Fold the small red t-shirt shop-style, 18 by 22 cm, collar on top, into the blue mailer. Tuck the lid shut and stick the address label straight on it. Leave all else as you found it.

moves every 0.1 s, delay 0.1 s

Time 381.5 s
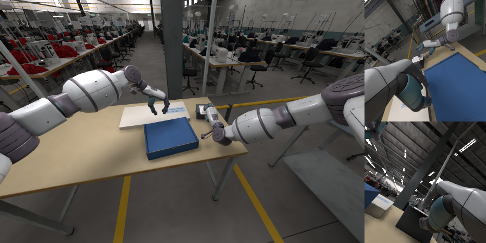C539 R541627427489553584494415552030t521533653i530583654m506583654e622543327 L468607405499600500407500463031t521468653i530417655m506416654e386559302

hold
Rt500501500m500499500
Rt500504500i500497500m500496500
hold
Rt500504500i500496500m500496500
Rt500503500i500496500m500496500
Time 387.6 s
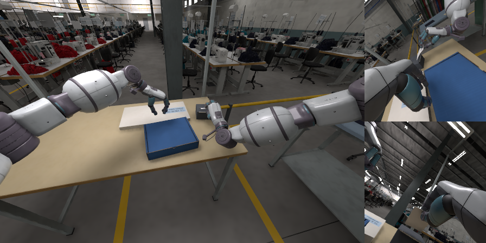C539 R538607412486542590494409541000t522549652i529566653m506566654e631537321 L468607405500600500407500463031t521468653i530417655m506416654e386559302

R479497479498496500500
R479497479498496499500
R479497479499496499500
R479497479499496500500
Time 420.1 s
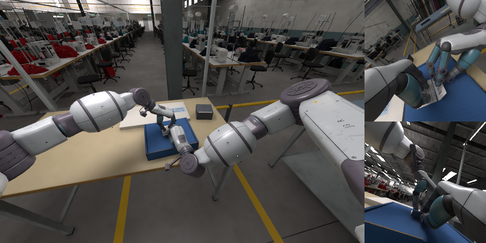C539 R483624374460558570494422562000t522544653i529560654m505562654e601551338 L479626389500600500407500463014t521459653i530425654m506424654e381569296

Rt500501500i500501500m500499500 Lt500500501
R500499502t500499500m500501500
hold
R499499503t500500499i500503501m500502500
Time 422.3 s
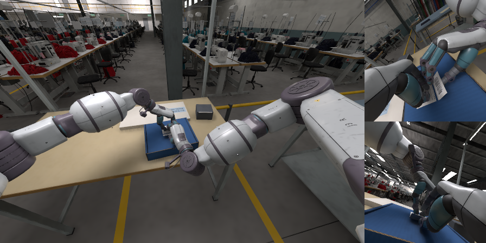C539 R483623375460559570494422562024t521533653i530577655m505577654e601550338 L479626389500600500407500463005t522454652i530430653m506427653e381569296

R501500497 Lt500502501m500499501
R501500496 Li500497501
R501500495 Lt499503501
R501500495
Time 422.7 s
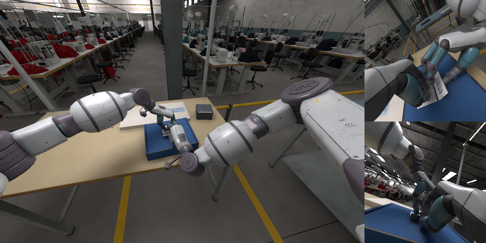C539 R483623374460558571494421562024t522533653i530577655m505577654e601550338 L479626389500600500407500463006t523454652i530428654m506427654e381569296

R501500495 L500505500t498504501m500498501
R501499495
R501499495 Li500498501
R501500498t500499500 Li500498500
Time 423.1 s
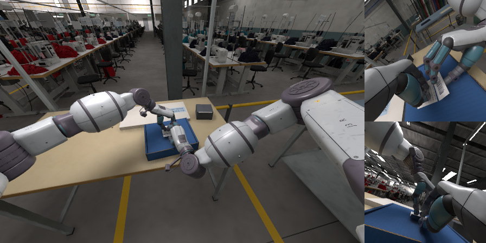C539 R484622372460558570494422562025t522532653i530577655m505577654e602551338 L479626389500600500407500463007t523455652i530427654m506427654e381569296

R501501498t499502500
Rt499503500
Rt499504500
Rt500504500
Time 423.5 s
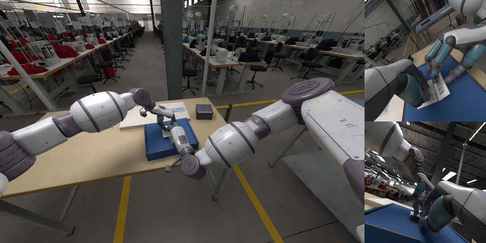C539 R484622371460558570494422562023t521534653i530577655m505577654e602551338 L479626389500600500407500463009t523455652i530426654m506427654e381569296

hold
Rt500503500
hold
Rt500502500
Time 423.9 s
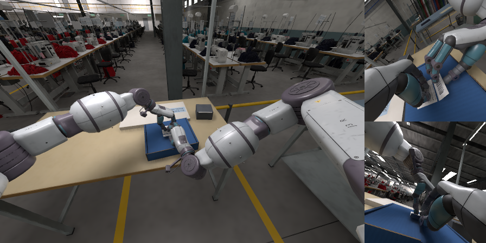C539 R484622372460558570494422562020t521537653i530577655m505577654e602551338 L479626389500600500407500463009t523455652i530426654m506427654e381569296

R499501502
hold
hold
hold
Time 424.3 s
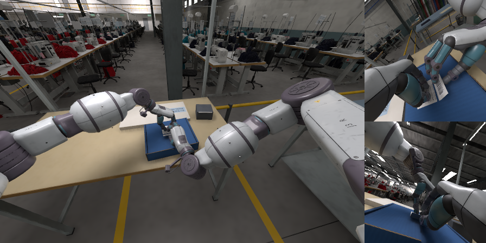C539 R484622372460558570494422562018t522539653i530577655m505577654e602551338 L479626389500600500407500463009t523455652i530426654m506427654e381569296

R501499497 L499504501
R502498494 L499502501
R502498493 L499501501
R502499493 L499499500
R502498493 L499498500
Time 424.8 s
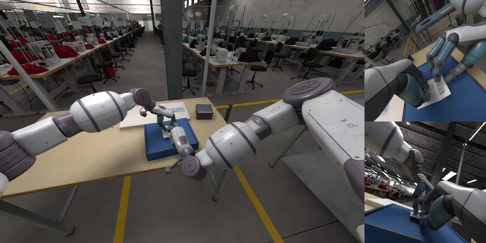C539 R485622370460559570494422562018t522539653i530577655m505577654e602551338 L479626389500600500407500463010t523456653i530425654m506426654e381569296

R502498493 L499497500
L500497500t500502500
hold
hold
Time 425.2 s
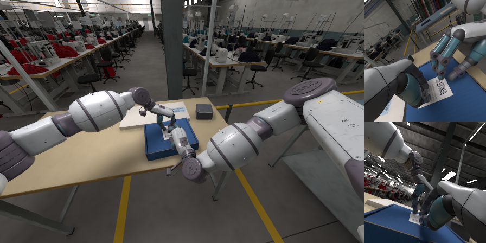C539 R485621367460558570494422562018t522539653i530577655m505577654e603550337 L479625389500600500407500463012t522458653i530425654m506425655e381569296

hold
R505493497500498499500t500499500i500501500 L500497499
R510487493500497497500t500496500i500504500m501504500 L501494497
R513483491500496497500t500492500i500507500m501508500 L502492496501500500500
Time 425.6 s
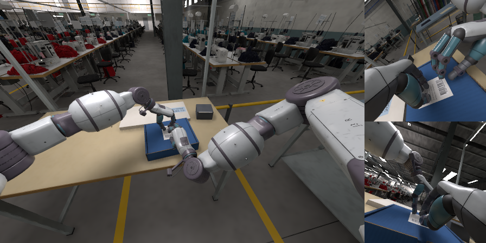C539 R487619366459559570492422561019t522538653i530578655m505577654e604549337 L479624388500600500407500463014t521459653i530425654m506425655e381569295

R512484491500496497500t500490500i500510500m500510500 L502493495
R512483492500496497500t500489500i500511500m500511500 L501493496501500501500
R511484492500496497500t500489500i500511500m500511500 L501494497
R512484492500496497500t500488500i500511500m500511500 L501494497
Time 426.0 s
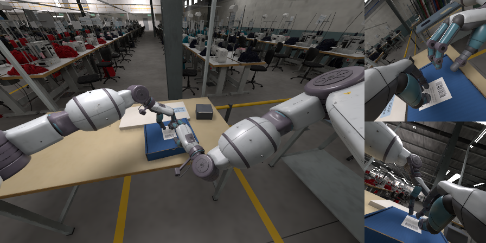C539 R492612362458561568485422561042t521527653i530590655m506590654e612542333 L480621387500600501407500463014t521459653i530425654m506425655e379567295

R514484492500496497500t500488500i500511500m500511500 L501494496
R519484494500496497500t500488500i500511500m500511500 L501495495
R526486496500496497500t500490500i500510500m500510500 L502499494501500500500
R531487498500496497500 L502501494
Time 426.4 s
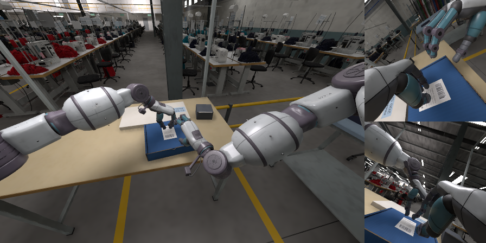C539 R499606360457562566478422559071t521513653i530604655m506604654e622534327 L480619385500600502407500463014t521459653i530425654m506425655e379566295

R531488498500496497500 L502502494
R531487498500496497500 L502502494
R530487497500496497500 L502502494
R530487497500496497500e543497453 L502502493
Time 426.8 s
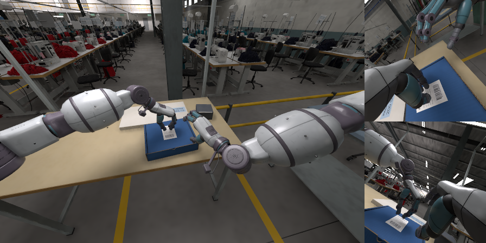C539 R511600359456564563472423557080t521508653i530608655m506608654e639528313 L481619383499600502407500463014t521459653i530425654m506425655e377567293

R531487497500496496500 L502501493
R532487498500496497500 L502502493
R531487498500496497500 L502501494501500501500e497496498
R531488498500496497500 L502502493
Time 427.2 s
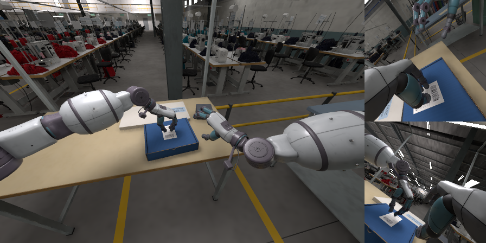C539 R524595358456566561465425555080t521508653i530608655m506608654e656527293 L482620380499600503407501463014t521459653i530425654m506425655e376567292

R529488497500496497500 L502501494
R518493498
R506497499
hold
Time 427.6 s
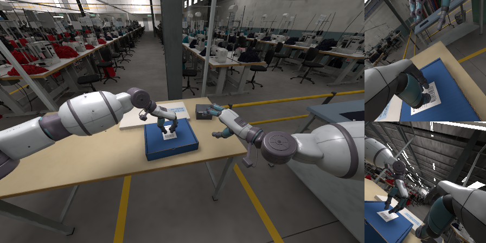C539 R533591357455567559460426553080t521508653i530608655m506608654e668536272 L482620378499600504407500463014t522459653i530425654m506425655e375567292

hold
R500500501
hold
L501499499
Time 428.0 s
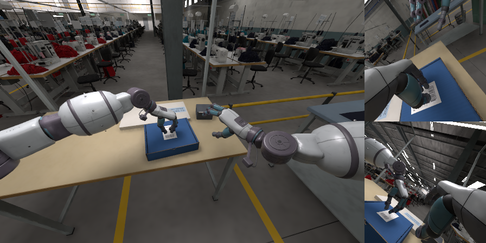C539 R533591357455567559460426554080t521508653i530608655m506608654e669536271 L482620378499600503407500463014t522459653i530425654m506425655e375566292

L501500499
hold
L500500500
hold
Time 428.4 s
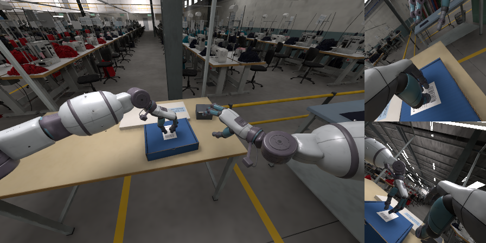C539 R533591357455567559460426554080t521508653i530608655m506608654e669536271 L483620378499600503407500463014t522459653i530425654m506425655e375566292

hold
L500503499
L500505499
L499507500
L499507500500499499500
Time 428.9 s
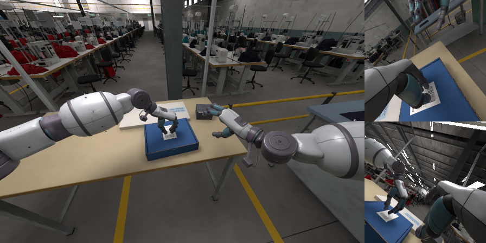C539 R533591357455567559460426554080t521508653i530608655m506608654e669536271 L483621378499600503407500463014t522459653i530425654m506425655e375567292

L500507500
L500506499
L500504500
hold
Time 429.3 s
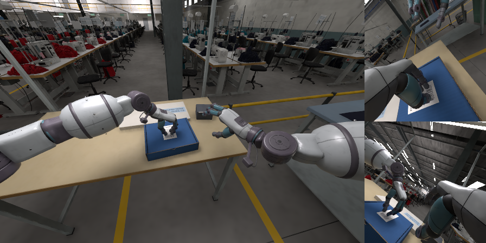C539 R533591357455567559460426554080t521508653i530608655m506608654e669536271 L483624378500600503407501462014t521459653i530425654m506425655e375569291

hold
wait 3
L499500501
hold
hold
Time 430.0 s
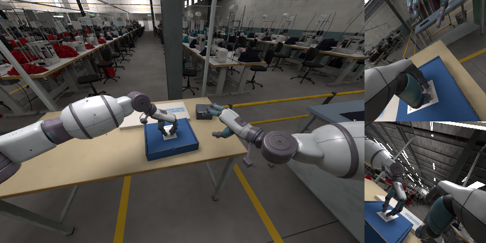C539 R533591357455567559460426554080t521508653i530608655m506608654e669536271 L482625378500600503407501462014t522459653i530425654m506425655e375569291

hold
L500501500
L500503500
L500505500
L500505500
